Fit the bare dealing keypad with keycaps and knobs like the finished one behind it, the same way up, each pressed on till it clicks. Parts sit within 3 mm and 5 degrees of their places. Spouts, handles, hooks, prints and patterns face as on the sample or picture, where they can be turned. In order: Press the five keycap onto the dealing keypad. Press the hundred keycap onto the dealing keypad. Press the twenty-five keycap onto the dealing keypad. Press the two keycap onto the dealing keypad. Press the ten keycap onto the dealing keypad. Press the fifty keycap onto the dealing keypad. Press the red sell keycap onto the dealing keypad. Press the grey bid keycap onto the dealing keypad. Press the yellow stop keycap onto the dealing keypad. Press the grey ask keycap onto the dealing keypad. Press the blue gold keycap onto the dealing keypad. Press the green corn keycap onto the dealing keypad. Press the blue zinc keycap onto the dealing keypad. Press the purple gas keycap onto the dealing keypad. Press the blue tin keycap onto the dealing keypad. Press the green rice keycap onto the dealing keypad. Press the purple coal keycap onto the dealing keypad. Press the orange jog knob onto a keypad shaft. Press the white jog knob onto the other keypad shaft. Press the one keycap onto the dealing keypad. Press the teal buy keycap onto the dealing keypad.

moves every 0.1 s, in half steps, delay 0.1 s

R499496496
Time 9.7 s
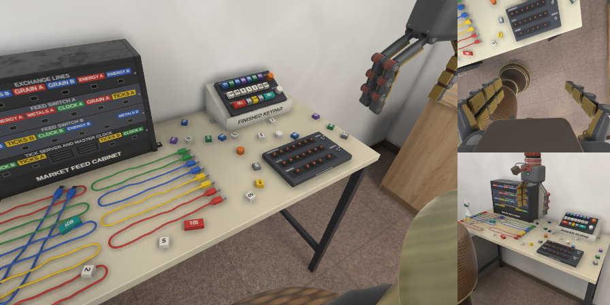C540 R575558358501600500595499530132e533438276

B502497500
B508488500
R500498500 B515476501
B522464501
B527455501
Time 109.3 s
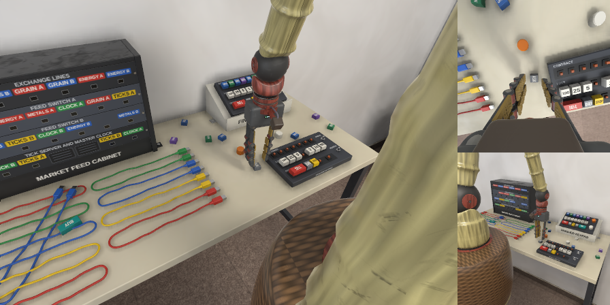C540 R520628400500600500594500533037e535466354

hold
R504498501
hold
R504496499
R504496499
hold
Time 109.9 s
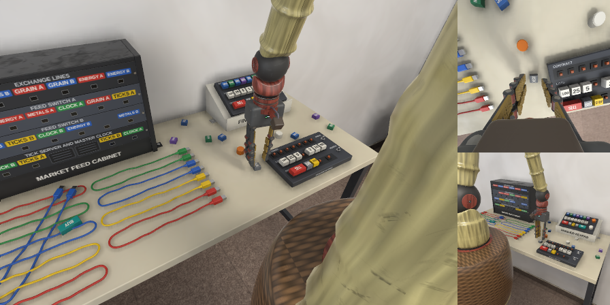C540 R520628400500600500594500533037e535466354

hold
R501508499
R501520501
R503526500
R503526500500500500483
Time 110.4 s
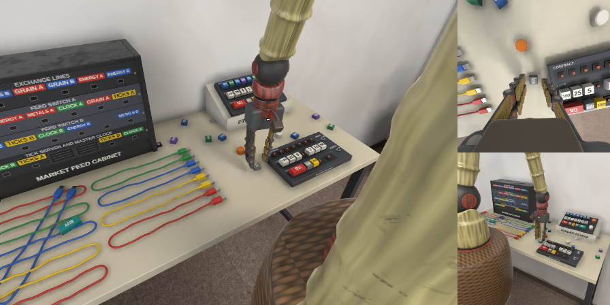C540 R520631401500600500594500533037e535468355

R501520499
R501512499501500501479
hold
hold
hold
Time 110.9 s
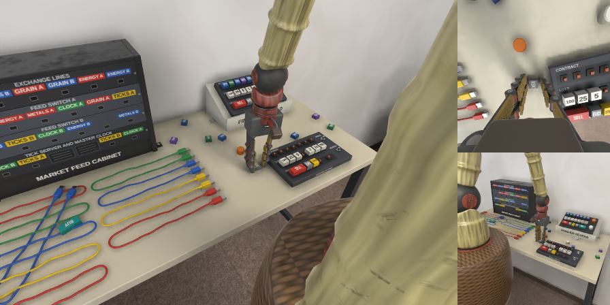C540 R520636400500600500594500533028e534471358

R501498499
hold
hold
hold
R501496499
R501484499
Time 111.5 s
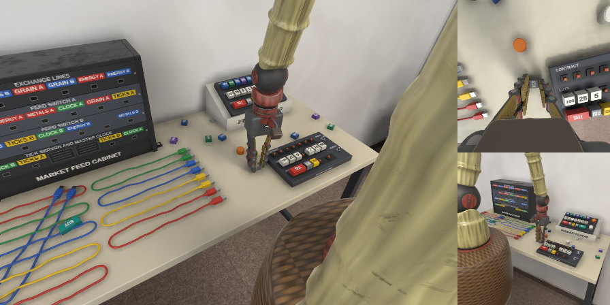C540 R520636400500600500594500533022e534471358

R506470500500496500500
R521452499500480500500
R540444500500460500500
R555450502500444500500
R566464502500434500500
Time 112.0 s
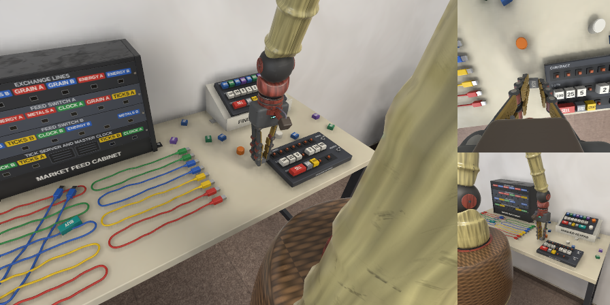C540 R524627401500600500588500547022e538465353

R569476502500430500500
R568482503500428500500
R566486502500428497500
R566490502501428499500
R566492502501428499500
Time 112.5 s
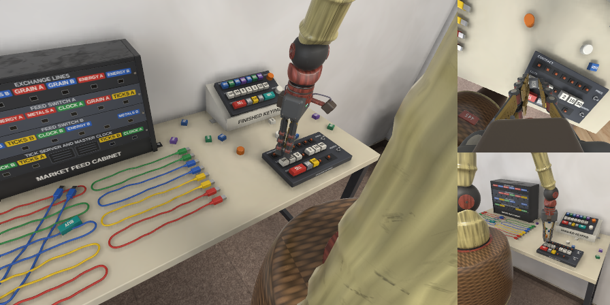C540 R541621402499600500543501590022e548461350

R568494501501428499500
R568498501501428499500
R566502502501430499500
R561506502501434499500
R552510502499442499500
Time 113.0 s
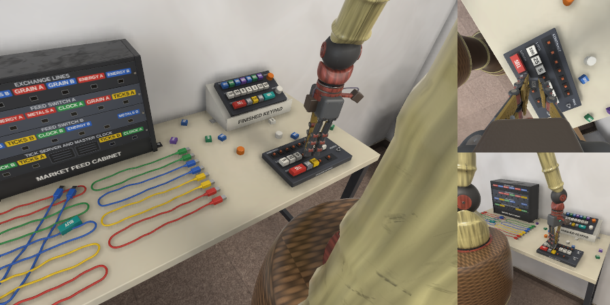C540 R559621402499600500479500598022e557461350

R537514500499458499500
R521514499501476499500
R509508497501490499500
R501500496501496499500
hold
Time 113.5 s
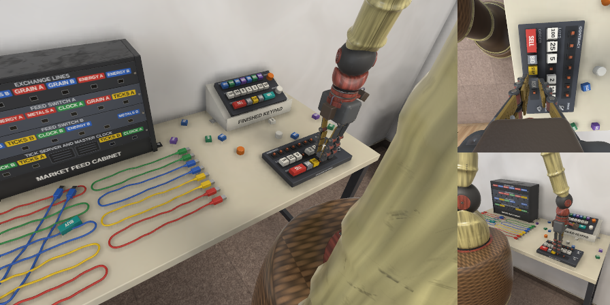C540 R568624403500600500448500585022e562463353

hold
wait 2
R499498499
R497498497
hold
hold
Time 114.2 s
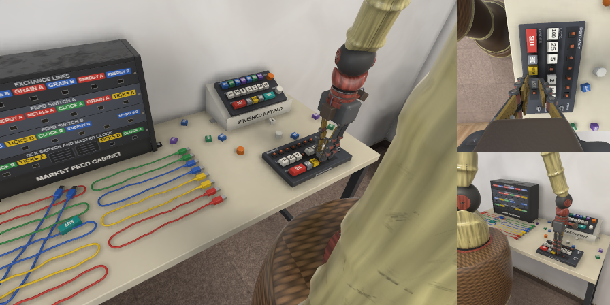C540 R568624403500600500447500585022e562463353

hold
R500500497
R500504497
R500508497
R499510499
R499512499
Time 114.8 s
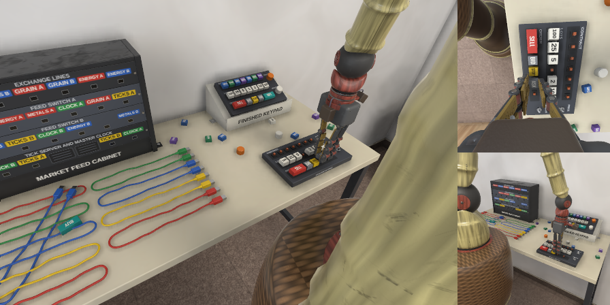C540 R568626403500600500447500585022e562464353

R500510500
R501510499
R500514497
R499518496
R499518493
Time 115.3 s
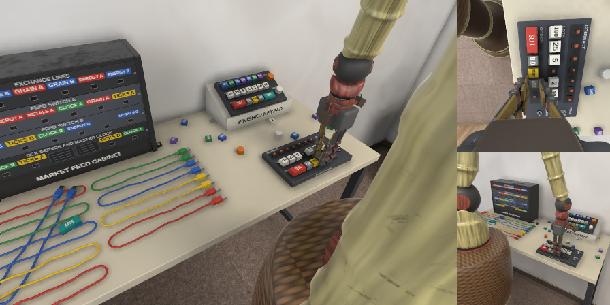C540 R568629403500600500447500585022e562467356

R499520493
hold
hold
R499508493499502501510
R499498496
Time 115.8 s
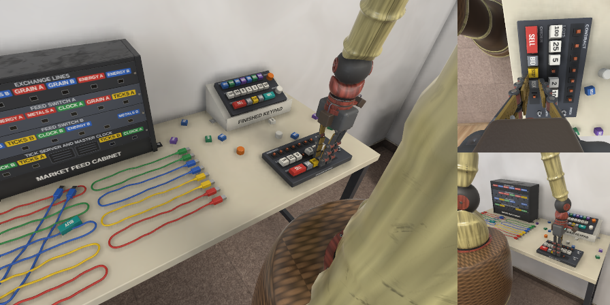C540 R568629403500600500447500585022e562467356

R499496496
hold
hold
hold
hold
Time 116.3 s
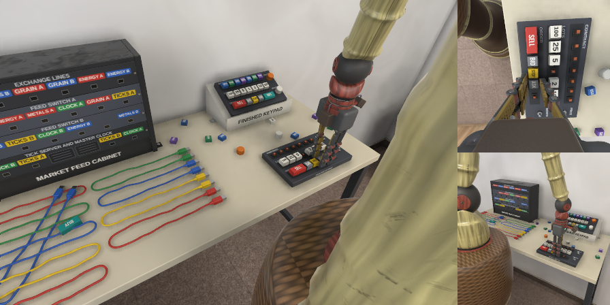C540 R568629403500600500448500585032e562466356

R500494497
R499482499
R500470500500504500497
R497468508500522500500
R493474518500542500500
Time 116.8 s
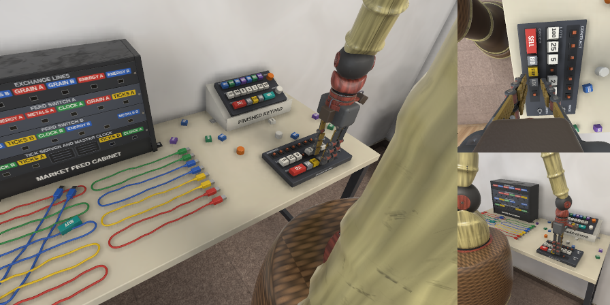C540 R568625403500600500451500587032e562465354

R490484527500558500500
R490490532500568500500
R490492532500572500500
R490492530500572500500
R490494530500570500500
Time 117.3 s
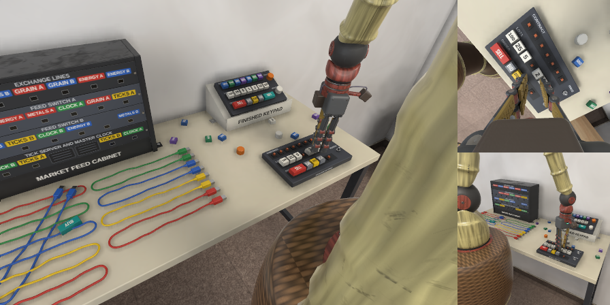C540 R565622411500600500506500600029e561464355

R490494530500570500500
R490496532500572500500
R490498532500572500500
R490498532500572500500
R490498530500572500500
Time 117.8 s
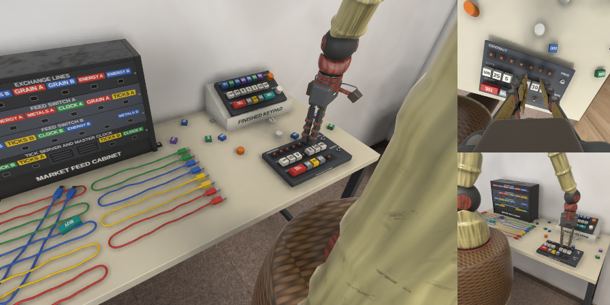C540 R563622420500600499566501575029e559467360

R488498531501570499500
R490500530500570500500
R490500532500572500500
R490502532500572500500
R488502531500572500500
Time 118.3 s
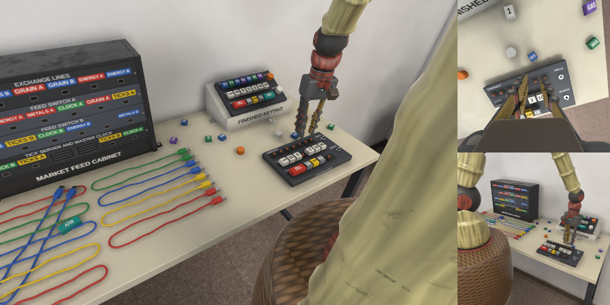C540 R560623429500600500598500518029e558470364

R490502530501572499500
R490504530501570499500
R490506530500570500500
R491508528501566501500
R493510524501558501500
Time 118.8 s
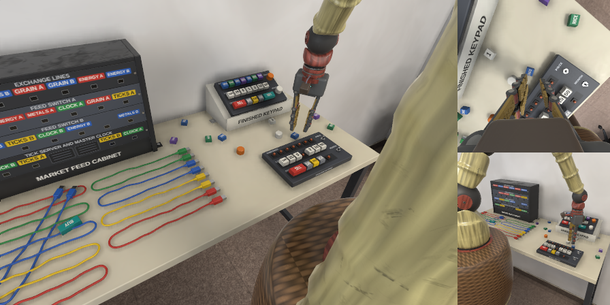C540 R557625438500600499589500454029e556475370

R494512517500540500500
R496512510501524499500
R497506503
hold
R499496496500500500500
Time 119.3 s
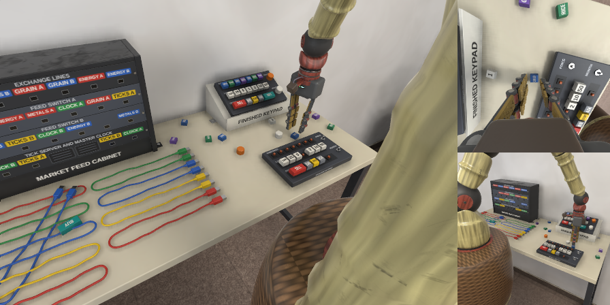C540 R556628441500600500574500433029e555478373

hold
hold
R503508500
R504518501501502501500
R504526499
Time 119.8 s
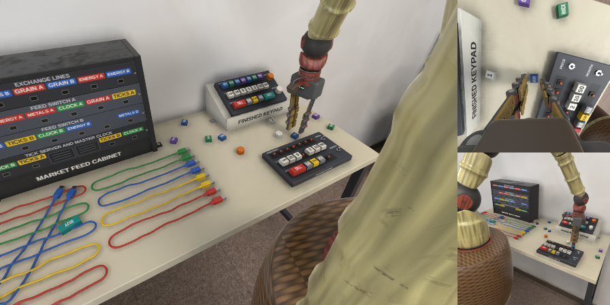C540 R556630442500600500574500432029e555479374

R501524499500500500491
R500520497
R500512497
R500504497
hold
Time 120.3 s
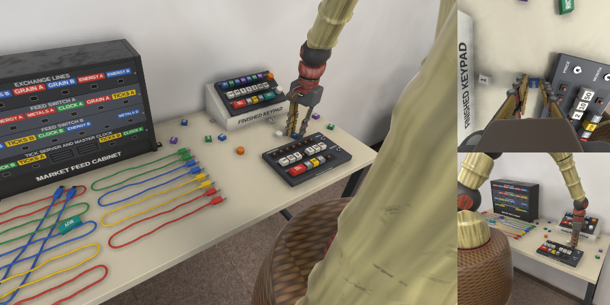C540 R557636442500600500573500432024e556483377

hold
R500496497500500500494
hold
hold
hold
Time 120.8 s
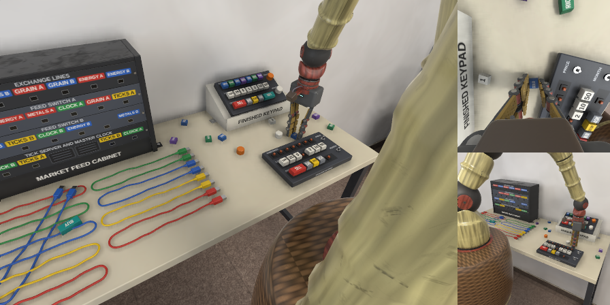C540 R557636442500600500573500432022e556483377

R499490499
R499478499
R492460489500504500500
R482444473500506500500
R465440450500510500500
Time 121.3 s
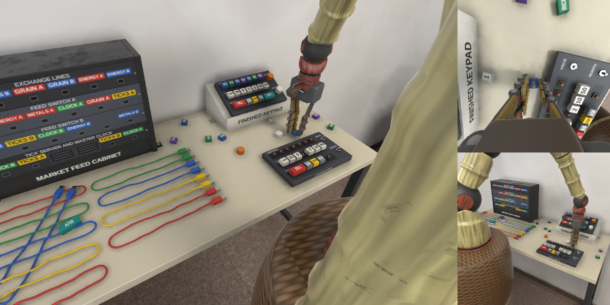C540 R556630440500600500572500431022e556480375

R448450427500516500500
R440468413500520500500
R436482409497522500500
R438492415497522500500
R444502423499518501500
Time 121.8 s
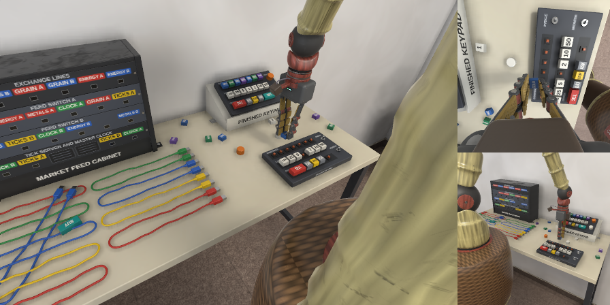C540 R542621420501600501560500420022e549467360

R457510439499514501500
R475514460499510501500
R490510482
R499504493
hold
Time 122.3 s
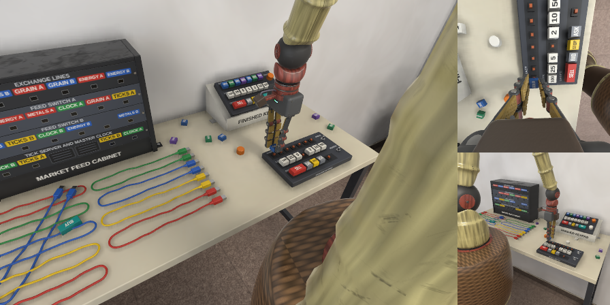C540 R533624409500600500552500415022e543465355

hold
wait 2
R503500500
R506506500
R506510500
R504512499
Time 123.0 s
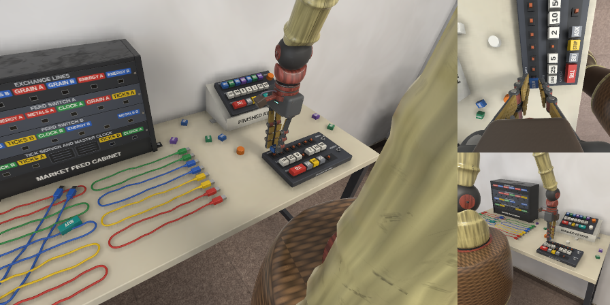C540 R534625409500600500552500415022e543466356

R503512497
R501512499
R501510499
R501512499
R501514496
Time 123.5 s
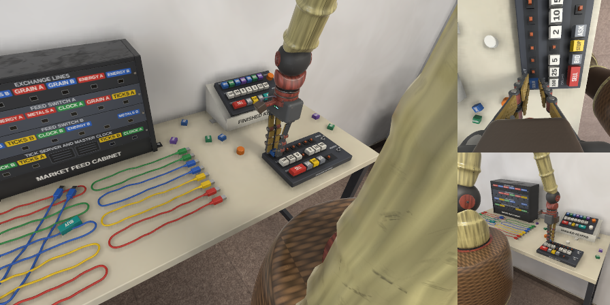C540 R534629409500600500552500415022e543468358

R503518494
R503522494
hold
hold
R501510496499500499510
